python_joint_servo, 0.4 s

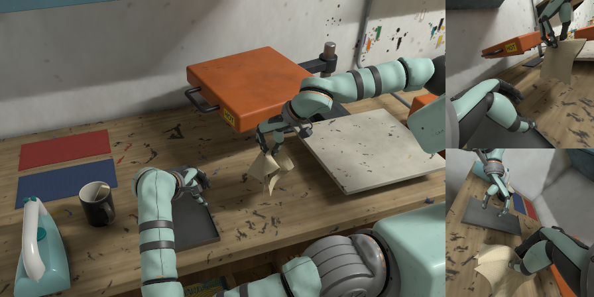R joints 130 22 -90 81 -99 58 -154, 482 191 179, 0 0 -100, 64 77 0, 4, tips 12 27 104, 18 42 106, 4 43 105. L joints 14 64 22 106 127 -90 28, 462 364 105, -5 -51 -86, -93 34 -15, 41, tips 13 -12 105, 18 -66 106, 3 -66 105. Torso joints 183. Camera -271 556 832, 75 -24 -61, -32 -95 -1
right.servo_j([2.262, 0.384, -1.566, 1.406, -1.730, 1.021, -2.692])
right.gripper.move(0.004)
right.move_thumb(0.012, 0.027, 0.104)
right.move_index(0.018, 0.042, 0.106)
right.move_middle(0.004, 0.043, 0.105)
left.servo_j([0.249, 1.124, 0.390, 1.853, 2.218, -1.564, 0.496])
left.gripper.move(0.041)
left.move_thumb(0.013, -0.012, 0.105)
left.move_index(0.018, -0.066, 0.106)
left.move_middle(0.003, -0.066, 0.105)
torso.move(0.183)

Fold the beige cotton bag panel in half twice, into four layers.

right.servo_j([2.309, 0.362, -1.580, 1.369, -1.742, 1.067, -2.610])
right.gripper.move(0.001)
right.move_thumb(0.013, 0.029, 0.104)
right.move_index(0.018, 0.041, 0.105)
left.servo_j([0.193, 1.121, 0.412, 1.883, 2.212, -1.488, 0.633])
left.move_thumb(0.013, -0.013, 0.105)
